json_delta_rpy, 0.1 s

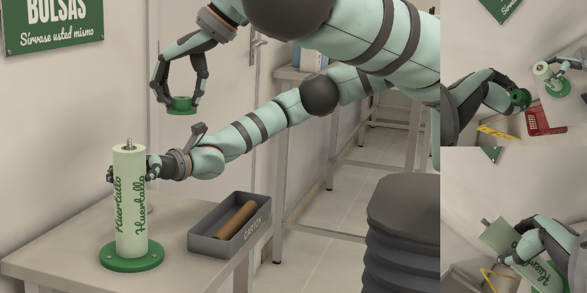R 591 191 159, -18 98 1, 98 18 -1, 52, tips 13 6 105, 18 70 105, 3 70 105. L 466 240 320, 0 1 -100, -94 -33 0, 26, tips 12 -19 104, 18 -57 106, 4 -58 105. Base. Camera 75 1046 519, 36 -89 -29, -92 -38 2

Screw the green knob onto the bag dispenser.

{"right": {"position": {"x": 0.1, "y": -0.2, "z": -0.4}, "grip": 0.45, "thumb": {"thumb_x": -1.1, "thumb_y": -8.0, "thumb_z": 1.0}, "index": {"index_x": 0.2, "index_y": 5.0, "index_z": 0.6}, "middle": {"middle_x": -0.2, "middle_y": 3.0, "middle_z": 0.7}}, "left": {"position": {"x": 4.9, "y": -2.0, "z": -1.9}, "rotation": {"roll": -0.2, "pitch": -0.3, "yaw": 2.2}, "grip": 0.13}}
